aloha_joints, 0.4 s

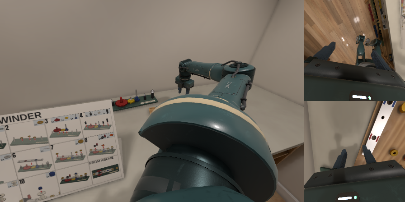R joints 79 111 -91 68 -93 74 75, 153 -791 91, -4 -22 -97, -90 44 -7, 48. L joints -3 124 33 118 -46 96 -138, 306 294 338, 0 0 -100, 0 -100 0, 110. Torso joints 346. Base. Head -66 34. Camera 66 -81 492, 34 -75 -56, -91 -41 0
[-0.046, 2.158, 0.582, 2.064, -0.810, 1.678, -2.413, 1.00, 1.373, 1.938, -1.589, 1.187, -1.623, 1.283, 1.311, 0.44, 0.346, 0.000, 0.000, 0.000, -1.144, 0.597]

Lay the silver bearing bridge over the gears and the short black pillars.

[-0.048, 2.157, 0.581, 2.066, -0.812, 1.675, -2.412, 1.00, 1.395, 2.053, -1.727, 1.108, -1.529, 1.231, 1.553, 0.44, 0.347, 0.000, 0.000, 0.000, -1.144, 0.597]
